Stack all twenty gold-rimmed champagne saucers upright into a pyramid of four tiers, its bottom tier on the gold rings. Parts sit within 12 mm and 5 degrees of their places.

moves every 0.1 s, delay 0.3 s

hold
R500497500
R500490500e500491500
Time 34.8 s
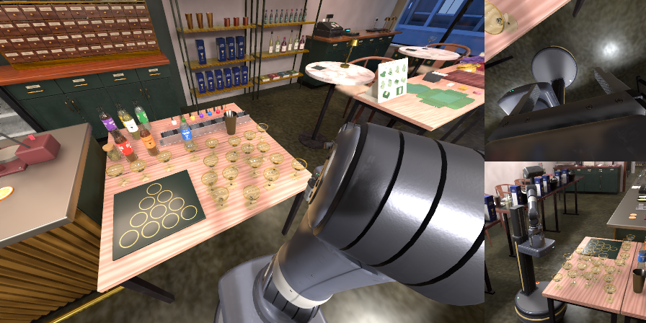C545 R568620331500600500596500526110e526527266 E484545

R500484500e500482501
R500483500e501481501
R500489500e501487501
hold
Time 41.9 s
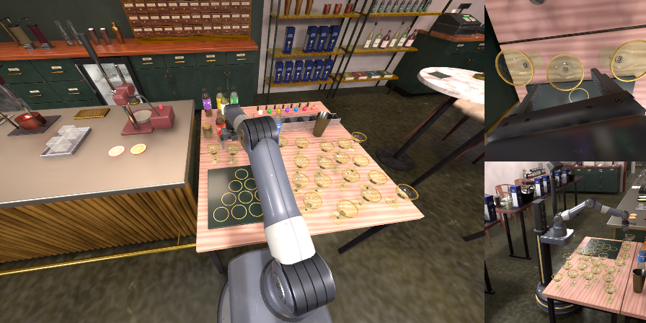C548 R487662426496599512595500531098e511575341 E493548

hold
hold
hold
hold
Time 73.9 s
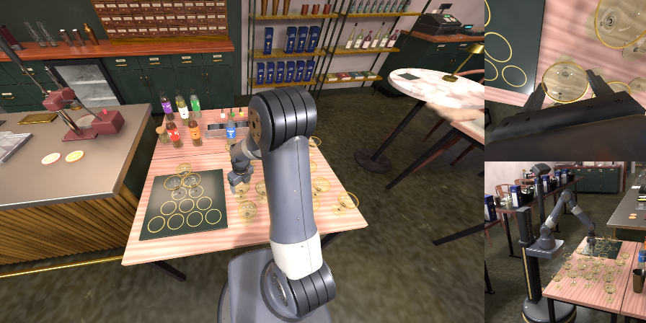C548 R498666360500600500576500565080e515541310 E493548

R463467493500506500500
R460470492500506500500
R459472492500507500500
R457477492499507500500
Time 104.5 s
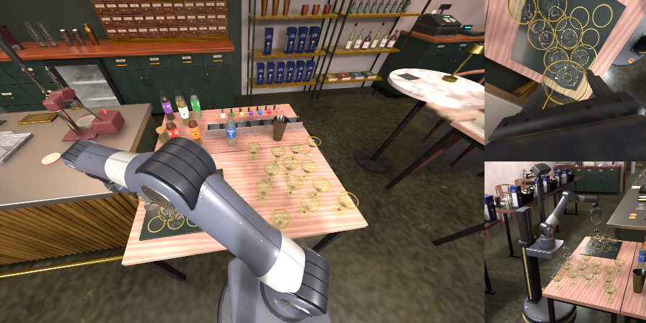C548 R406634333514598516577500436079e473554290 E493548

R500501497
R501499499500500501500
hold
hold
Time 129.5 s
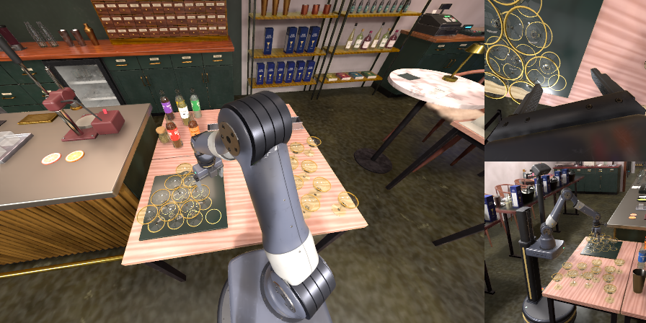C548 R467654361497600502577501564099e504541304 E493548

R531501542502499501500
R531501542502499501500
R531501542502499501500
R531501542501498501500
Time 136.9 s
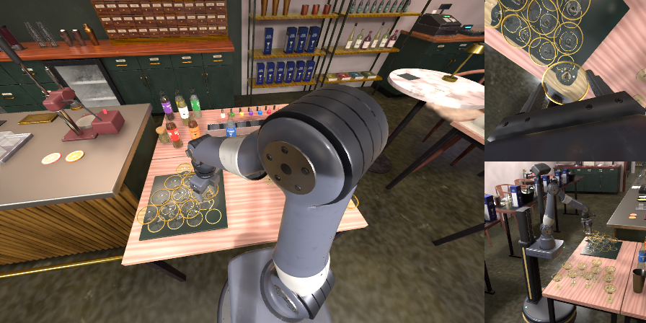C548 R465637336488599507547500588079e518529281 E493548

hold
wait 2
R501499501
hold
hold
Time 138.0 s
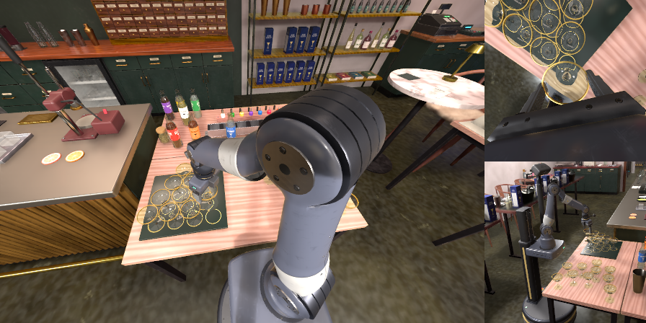C548 R465638336488599506547500588079e517529281 E493548

R501542500
R501545500
R501539500
R501528499
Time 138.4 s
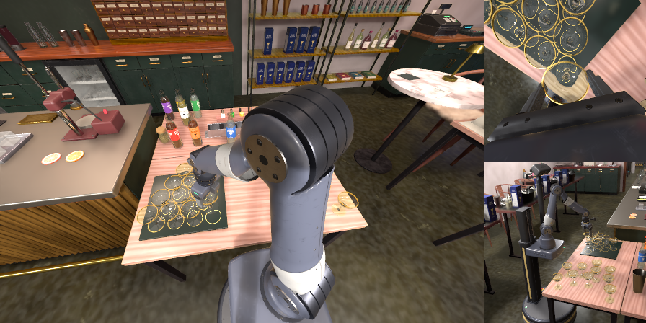C548 R465649336488599506547500588079e512531287 E493548

R502516499
R501509499
R501505500
R501503500500500500512
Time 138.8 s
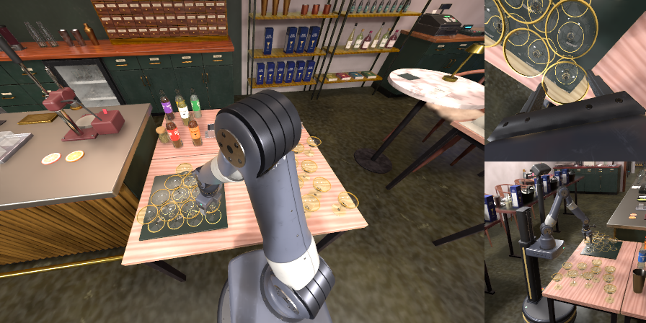C548 R465666336488599506547500588079e503537296 E493548

hold
hold
hold
hold
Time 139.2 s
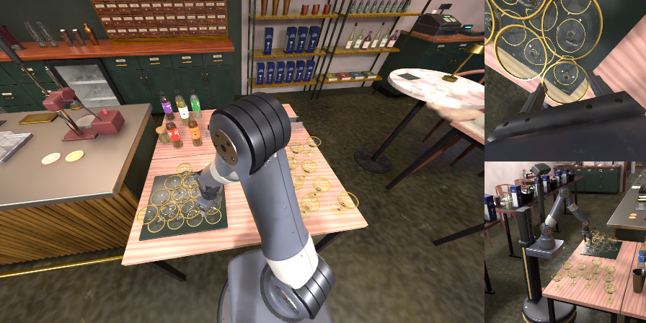C548 R465669336488599506547500588084e502539299 E493548

hold
R501492499
R502484500
R506474503
R512468508500500500507
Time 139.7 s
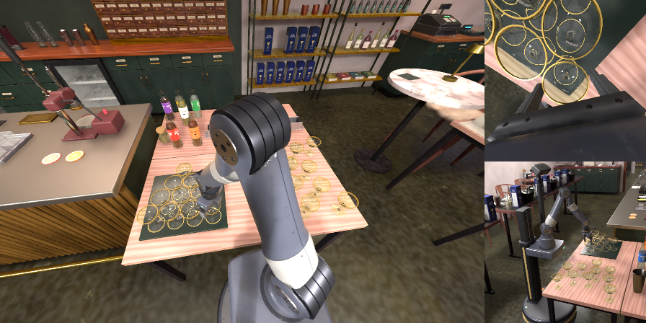C548 R465669336488599506547500588091e502539299 E493548

R524472518500501500500
R535482526500502499500
R542492531499502499500
R543498531499502499500
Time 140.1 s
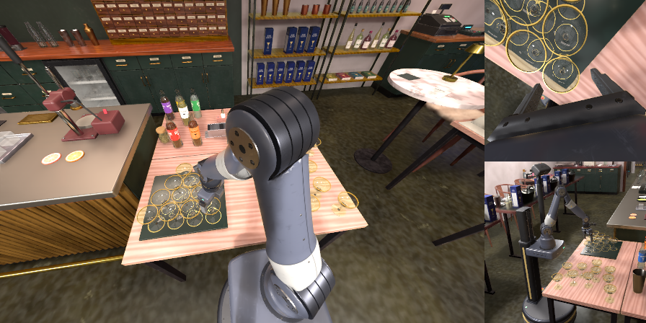C548 R468657339488599507547500588098e508534293 E493548

R543500532500502499500
R543501531500502498500
R543501532500502498500
R543502532500502499500
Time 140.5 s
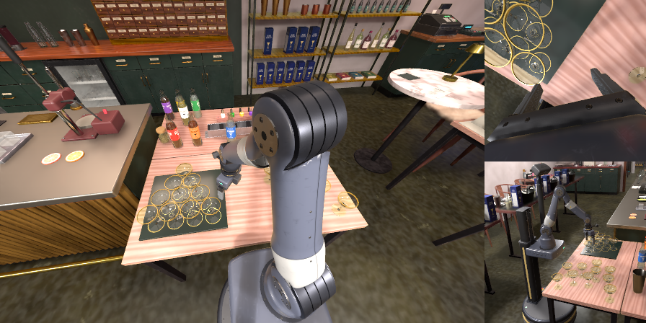C548 R486654352489599506550501587098e516533296 E493548

R544503532500502499500
R543502532500502499500
R543502532500502498500
R543503531499502498500
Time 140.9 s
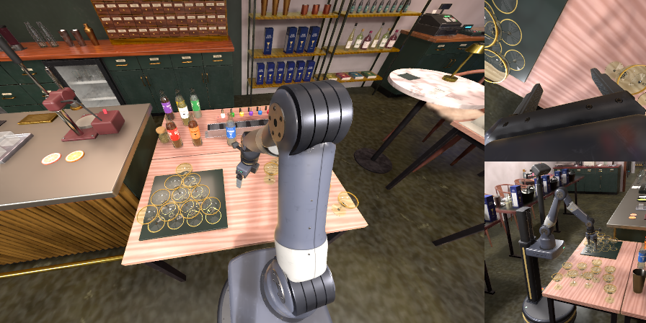C548 R505655366490599505552501585098e523536303 E493548

R543504531500502499500
R541507531500503499500
R534513525
R524519518500502498500
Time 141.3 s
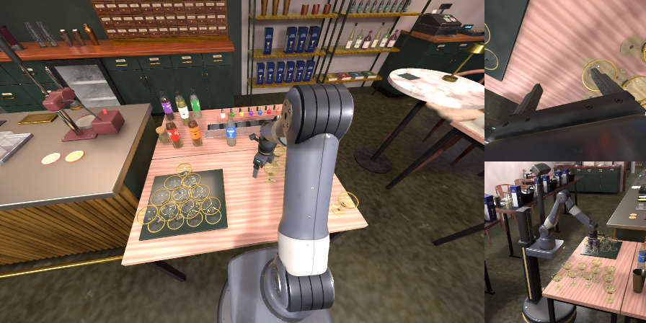C548 R524656379492600504555501584098e530540312 E493548

R514518510
R507514505
R504508501
R501502500500501500500
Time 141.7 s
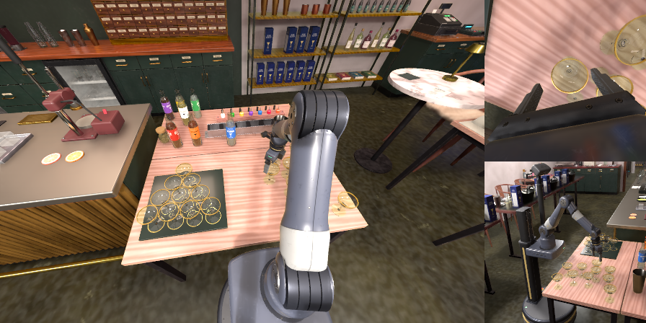C548 R538663389494600504558500582098e536547322 E493548

hold
R500499499
hold
hold
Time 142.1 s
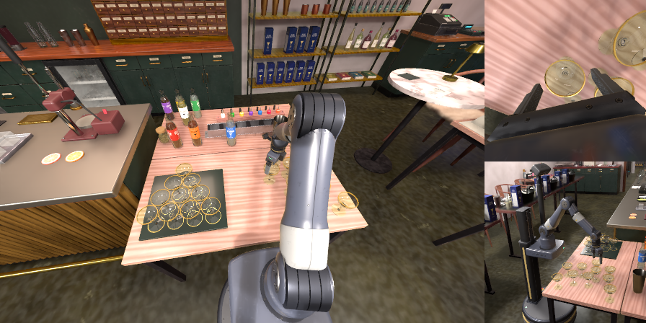C548 R539666390494600504558500581098e537550325 E493548

hold
hold
R499499498
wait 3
R501507498
R501514497500500500497
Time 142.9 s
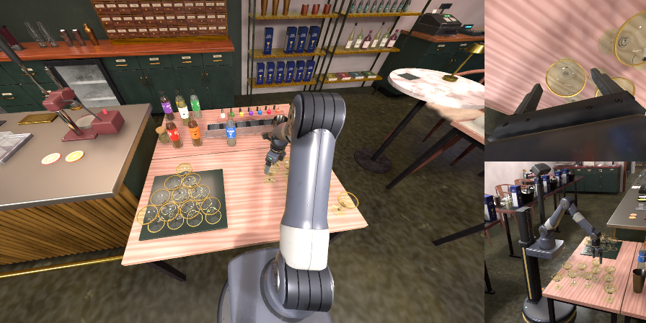C548 R539666390494600504558500581098e537550325 E493548

R501515498
R501511499
R501506499500500500497
hold
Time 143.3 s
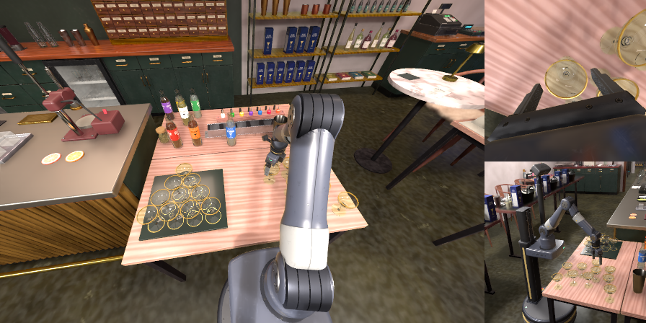C548 R539669389494600504558500581098e537551326 E493548

R500499499
R500499499501500500497
hold
R500499499500500500497
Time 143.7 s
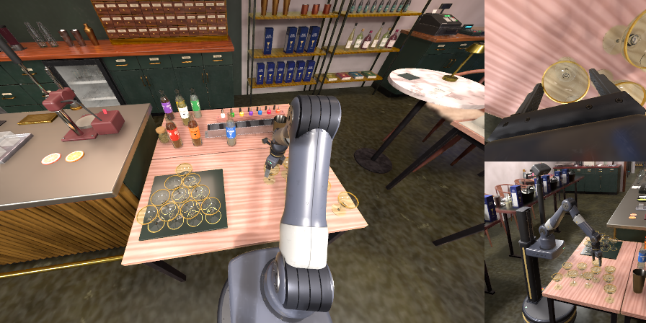C548 R539672389494600504558500581092e537553328 E493548

hold
R500499499500500500497
hold
R500500499500500500497
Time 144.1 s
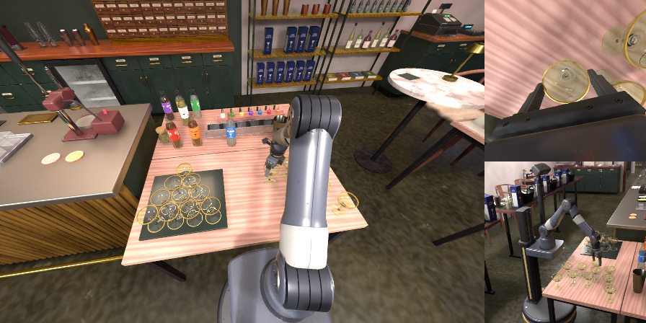C548 R539672389494600504558500581086e537552328 E493548

hold
R501500499500500500497
hold
hold
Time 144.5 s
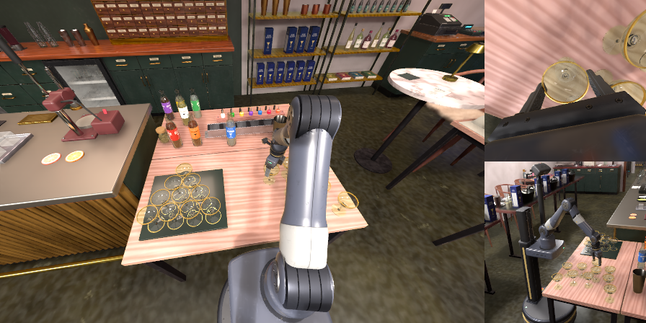C548 R539672389494600504558500581082e537552328 E493548

hold
R500492499
R499483499
R495472499
R489465498
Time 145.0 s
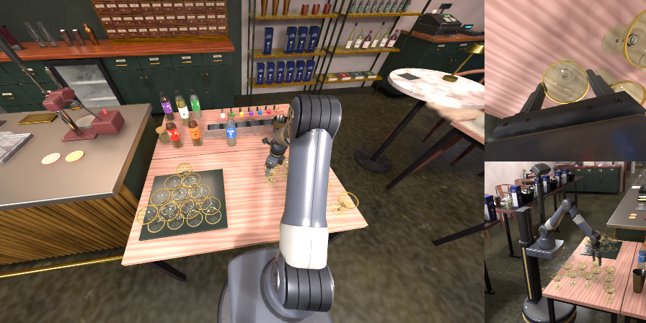C548 R539672389494600504558500581081e537552328 E493548

R476465496
R463468494500501500500
R455475492
R452480492500502500500
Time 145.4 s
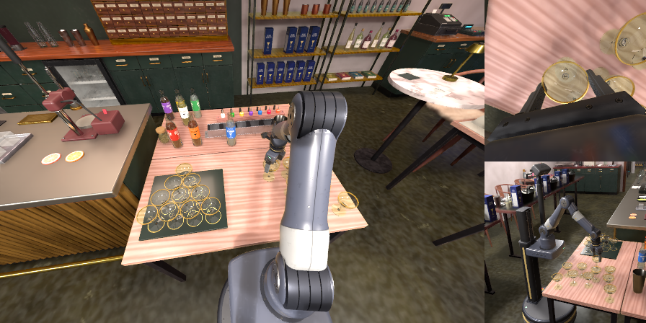C548 R536662389494600504558500581081e535547322 E493548

R451483492
R451483493500502501500
R451483492
R451483492500501500500
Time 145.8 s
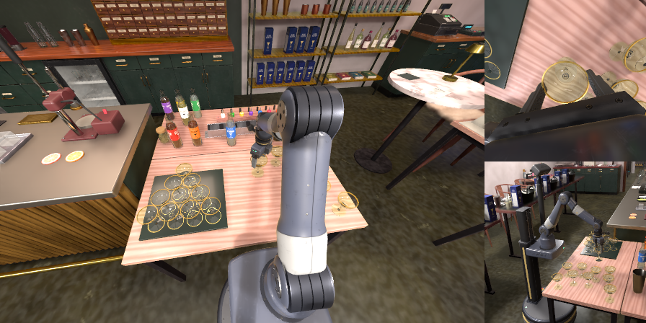C548 R518650386495600504560500580081e527542315 E493548

R450483492500501500500
R450483492500502501500
R451484492500502501500
R450485492
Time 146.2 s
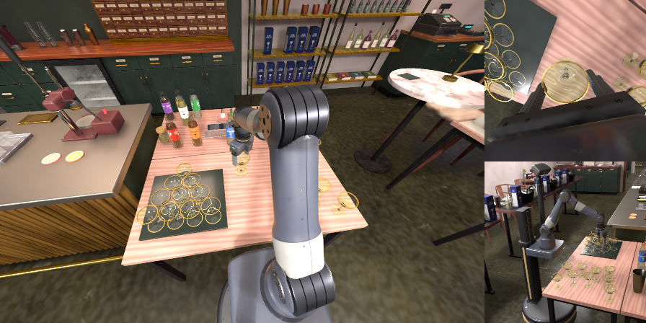C548 R496643384495600504562500579081e519540311 E493548

R449488492500501500500
R449490492500502500500
R449493492500502501500
R448494492
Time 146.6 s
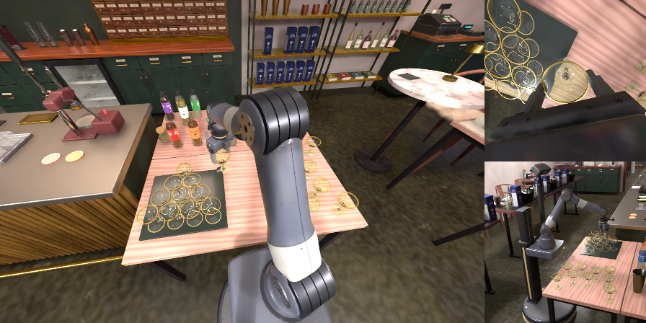C548 R474636381495600504564500577081e510541309 E493548

R449495492500501501500
R450496492500502500500
R456501493500502500500
R464505494
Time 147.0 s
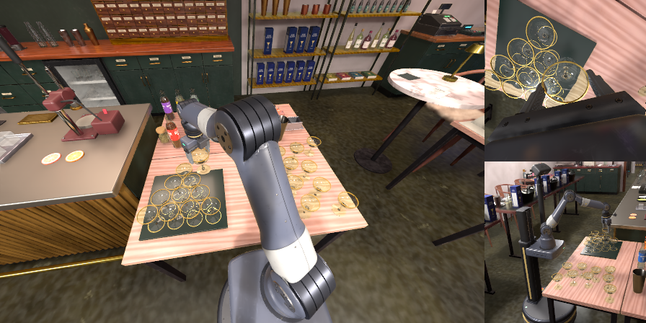C548 R451633378495600504566500575081e500546310 E493548

R476505496500501501500
R485504497
R493502498
hold
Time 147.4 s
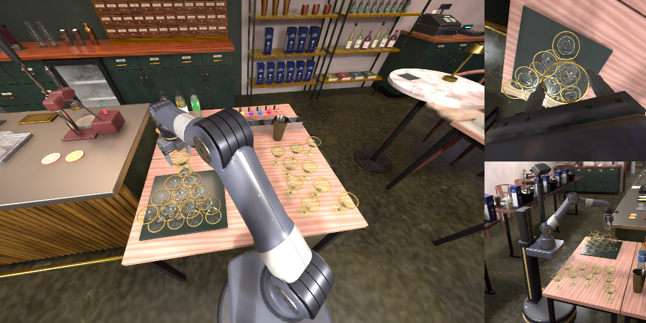C548 R431634375496600504567500574081e489553311 E493548

hold
hold
hold
hold
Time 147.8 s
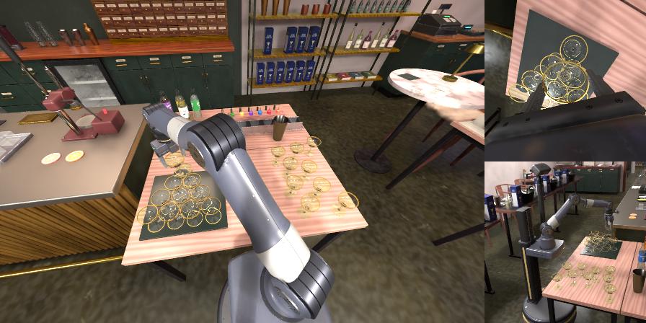C548 R427635375495600504568500573081e486556312 E493548

hold
R502498499
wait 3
R501504500
R502509500
R502512499
R502512499
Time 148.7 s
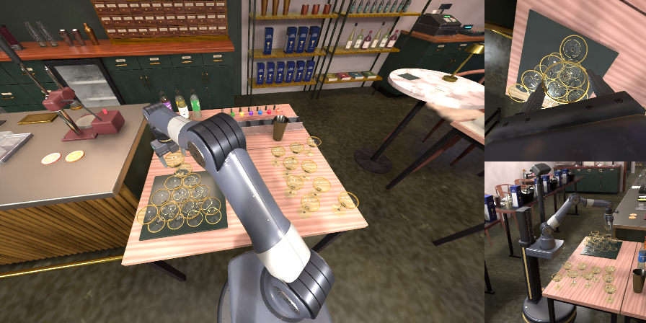C548 R427635375495600505568500573081e486555312 E493548

R501509499
R501506499
R501503499
R501502499500500500512
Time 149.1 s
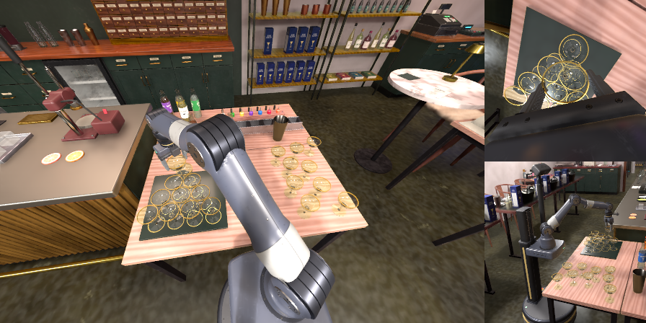C548 R427641375495600504568500573081e486557313 E493548

hold
hold
hold
hold
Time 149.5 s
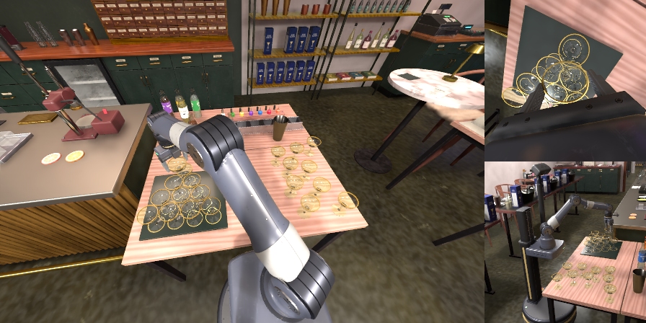C548 R427643375495600504568500573088e485557313 E493548

hold
R502491500
R503483500
R508473499
R516468498500501500505
R532472498
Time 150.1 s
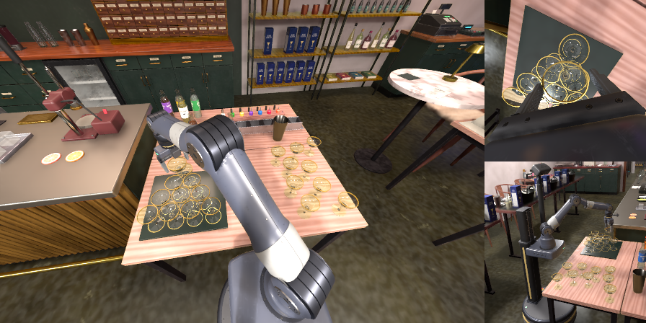C548 R427642375495600504568500573093e485557313 E493548

R547482498500501500500
R554492497500502499500
R556498497499503499500
R555501497
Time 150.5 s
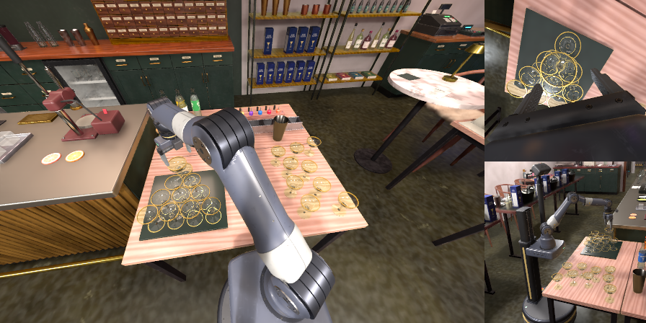C548 R434630375495600505569500573098e492550310 E493548

R557503497499502499500
R557507497500503499500
R555511498500503499500
R554513498499502499500
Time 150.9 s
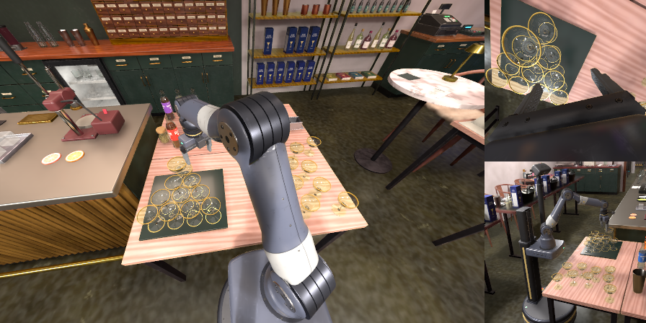C548 R458628373495600504571500571098e505541304 E493548

R554514498499502499500
R554514497500503499500
R554515497500503499500
R554515497499503499500
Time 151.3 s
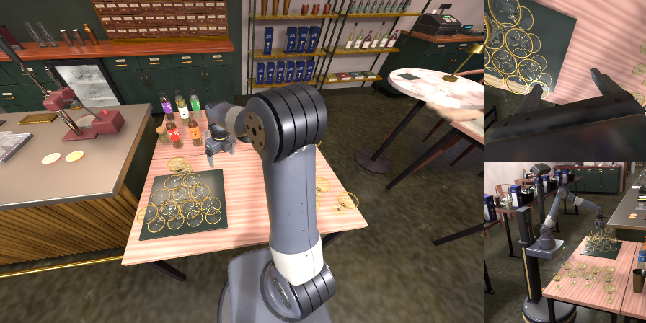C548 R481633372497600503573500568098e515536301 E493548

R554515497
R552514498500502499500
R553515498500503499500
R554515498499503499500
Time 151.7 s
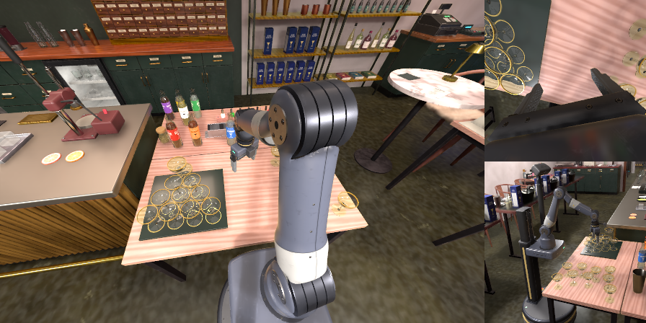C548 R505640371497600502576501565098e523534301 E493548

R553515498499502499500
R553515497500502499500
R552515498500503499500
R552516498499503499500
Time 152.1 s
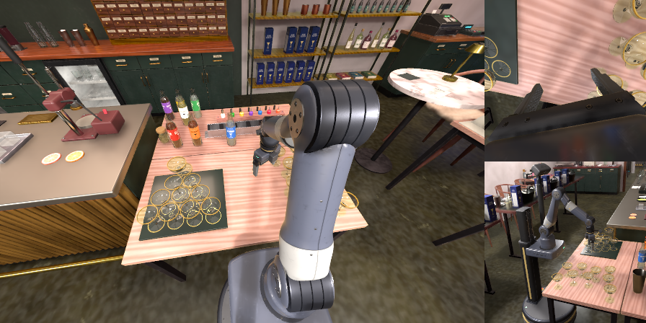C548 R528646370498600502578501562098e531535303 E493548

R550519498500503499500
R540523498500502499500
R528525499500502499500
R516521499
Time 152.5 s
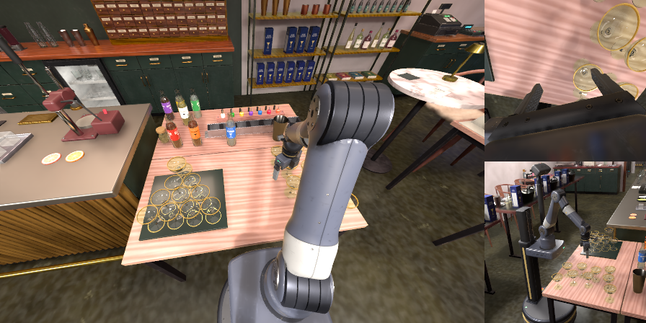C548 R551653369499600501581501559098e540537307 E493548

R508515499500501499500
R503508499
hold
R500500499
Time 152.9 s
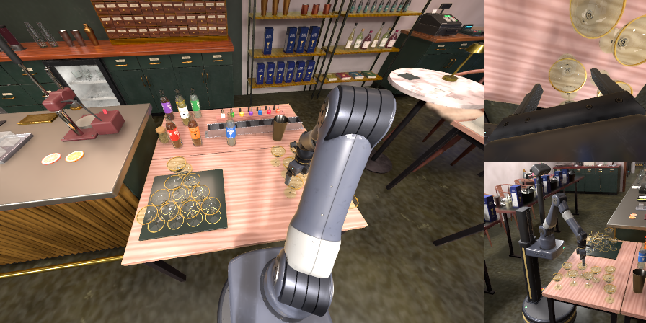C548 R564663368499600500582501557098e547542313 E493548

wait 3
R500500500
R499500500
R498500500
hold
